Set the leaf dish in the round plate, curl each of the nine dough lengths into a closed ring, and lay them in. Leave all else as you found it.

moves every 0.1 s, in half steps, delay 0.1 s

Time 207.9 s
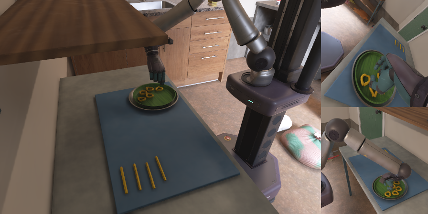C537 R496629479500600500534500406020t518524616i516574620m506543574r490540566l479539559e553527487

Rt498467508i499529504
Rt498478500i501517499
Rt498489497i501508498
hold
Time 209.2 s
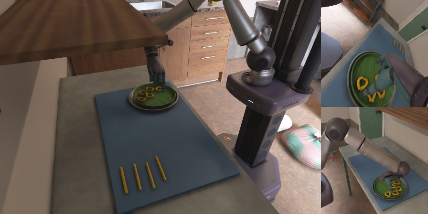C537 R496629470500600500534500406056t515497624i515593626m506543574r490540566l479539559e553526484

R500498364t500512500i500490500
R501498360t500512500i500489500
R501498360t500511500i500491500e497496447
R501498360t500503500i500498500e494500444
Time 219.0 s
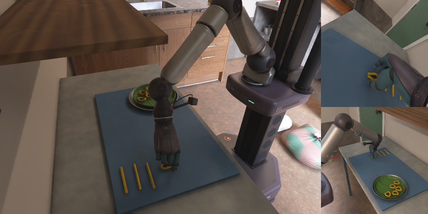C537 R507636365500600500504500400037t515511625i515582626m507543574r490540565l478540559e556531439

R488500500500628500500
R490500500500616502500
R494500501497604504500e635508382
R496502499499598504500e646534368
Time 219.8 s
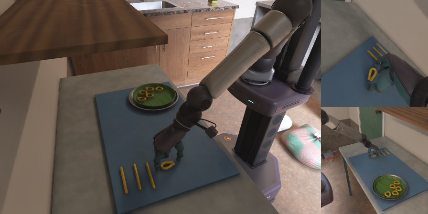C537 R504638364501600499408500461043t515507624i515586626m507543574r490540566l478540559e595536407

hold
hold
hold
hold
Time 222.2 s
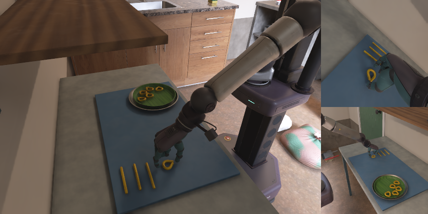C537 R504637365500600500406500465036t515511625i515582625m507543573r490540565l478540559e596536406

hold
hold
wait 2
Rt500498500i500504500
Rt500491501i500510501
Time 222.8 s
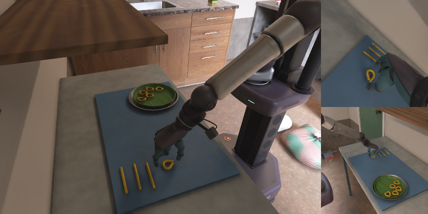C537 R504636365500600500406500465040t515509624i515584625m506543574r490540566l478540559e597536407

Rt500484500i500517500
Rt500482498i500516498
Ri500510498
hold
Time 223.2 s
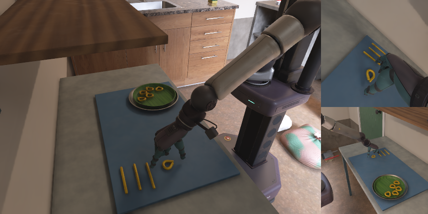C537 R504636365500600500406500465066t515492624i515603625m506543574r490540566l478540559e597535407

hold
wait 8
R495500503t500512501i500493501
R491500503t500516500i500488501
R489502502500502500500t500515496i500488500
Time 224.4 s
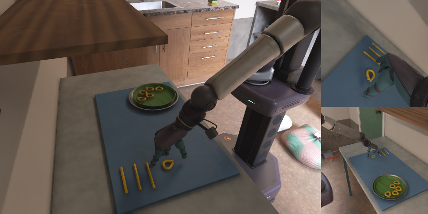C537 R504636365500600500406500465067t515491624i515602625m506543574r490540566l478540559e597536407

R489502502t500512490
R489506502t501512484i500491488
R489508504t501511487i501488482
R491510503t501513492i501490485
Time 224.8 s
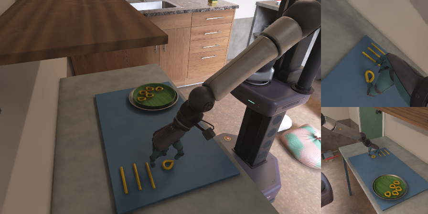C537 R502637365500600500406500466039t516511614i515587623m506543574r490540566l478540559e595537406

R493512503t501510497i501491493
R496514501t501512499i501490498
R498516502t501507500i502488500
R500516502i501490500
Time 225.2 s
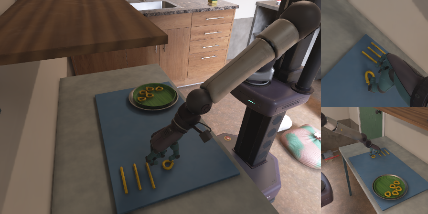C537 R501639365500600500406500466014t517527606i517570608m506543574r490540566l478540559e593538405

R502516502t501502500i501495500
R502516502t500497500i500499499
R502514502t500498499i501496498m500500499r500500499l501500499
Rt500502500i500498500m500500501r500500501l501500500
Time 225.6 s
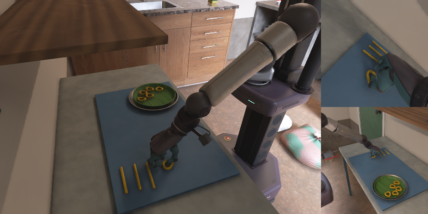C537 R501642365500600500406500466009t518530607i518564608m506543574r490540566l478540559e592539405

hold
Rt500501500r500500501
R500500502t500501499i500497499m500501499r500500499l500500499
Rt500501500i500499500m500501500r500500499l500499500
Ri500498499m500500499
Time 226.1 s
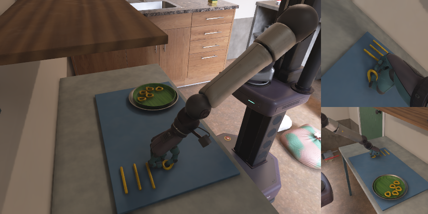C537 R501643365500600500406500466006t517531606i518561607m506543574r490540566l479539559e592539404

Rt500504501i500496501m500500501l500500501
Rt500505500r500500501
Ri500495500
Rt500503500i501494500
hold
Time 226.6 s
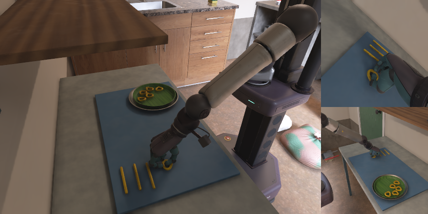C537 R500643365500600500406500466000t517535606i518557608m506543574r490540566l479539560e592539404

Rt500498500i501495499
Ri501494498
hold
Rt500501499i500499499
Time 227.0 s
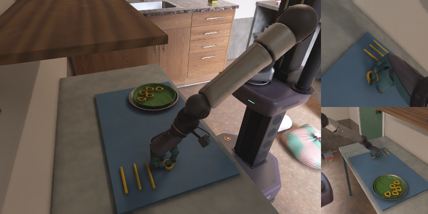C537 R500643365500600500406500466000t517534607i519551608m506543574r490540566l479539560e592539404

Rt500504499i500499499m500500498r500500498l500500498
R502488502500496500500m500500497r500500497
R501468504500492500500m500500497r500500497l500500497
R500444512500482500500m500500497r500500497
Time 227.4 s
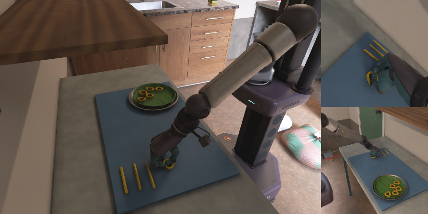C537 R501643365500600500406500465000t517535607i519551607m506544572r490540564l478539558e592539405

R499426528500470500500i500498499r500501498
R495424550500460500500l501501499
R495436572500454500500t501503499
R494454588500452500500
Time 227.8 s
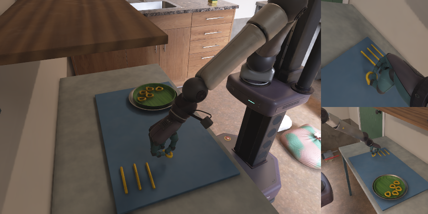C537 R500632370500600500414500450000t517536607i519550607m506544570r490541562l479540556e587529416

R494468599500452500500
R494480603500452500500
R493488604500452500500e437478635
R493494606500452500500e447488623
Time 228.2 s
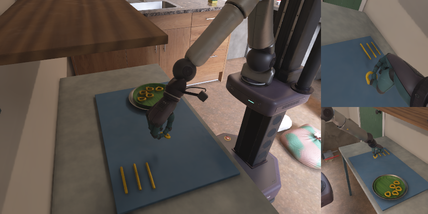C537 R499627386500600501430500428000t517536607i519550607m506544570r490541562l479540556e574519441

R493494606498450500500e458496608
R491496608498450500500e465500595
R491496608498452500500
R493498606500452500500
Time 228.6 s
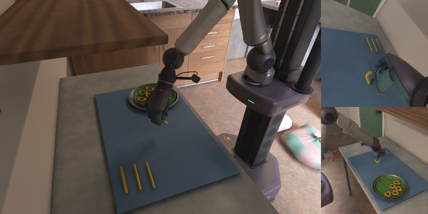C537 R498626403500600500453500412000t517536607i519550607m506544570r490541562l479540556e567517459

R493500606500452500500
R493500606500452500500
R493500606500452498500
R493500606500452498500
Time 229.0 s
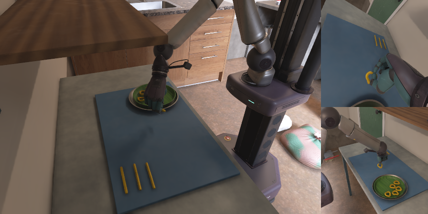C537 R496626420499600500479500402000t517536607i519550607m506544570r490541562l479540556e563518470

R493500606500452498500
R493500606500452500500
R495498607500452500500
R495498605500452500500
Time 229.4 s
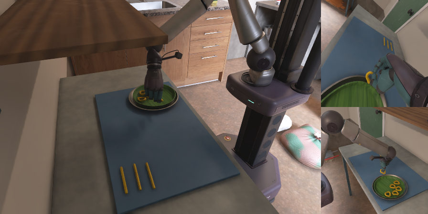C537 R495627438500600500507500400000t517536607i519550607m506544570r490541562l479540556e559521478

R495498605500452498500
R492500610502460498500
R493500621
R493502617
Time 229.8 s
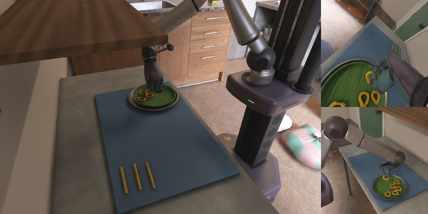C537 R494626458500600500533500406000t517536607i519550607m506544570r490541562l479540556e554526486

R494502599500498500500
R497506571
R498508542
R500506522
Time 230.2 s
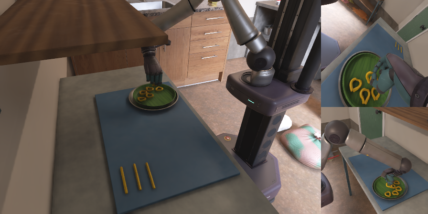C537 R493627472500600500534500406000t517536607i519550607m506544570r490541562l479540556e553528491

hold
hold
R502500500
hold
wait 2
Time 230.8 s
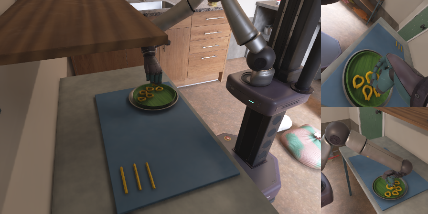C537 R492628473500600500534500406000t517536607i519550607m506544570r490541562l479540556e553528492

hold
R502498498
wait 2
R502514498
R503528494
R506538487e485512493
R510538477
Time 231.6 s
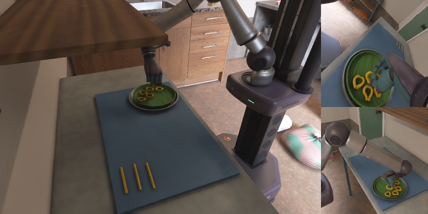C537 R493630473500600500534500406000t517536607i519550607m506544570r490541562l479540556e552529492

R513538474
R511538475
R509536481
R506530487
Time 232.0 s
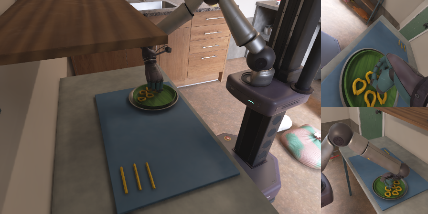C537 R494637469500600500534500406000t517536607i519550607m506544570r490541562l479540556e549531491

R503520494
R502508498
hold
hold
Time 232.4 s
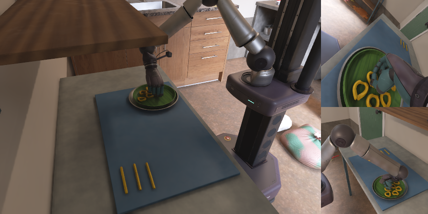C537 R495641468500600500534500406000t517536607i519550607m506544570r490541562l479540556e548532491

hold
R502496500t500501499i500501500m500500501r500500501l500500501
Rt500498499i499507500m500500502r500500502l500500502
R502494500t500497500i499510501m500500502r500499503
R502478500i499509500m500500502r500499503l500500502
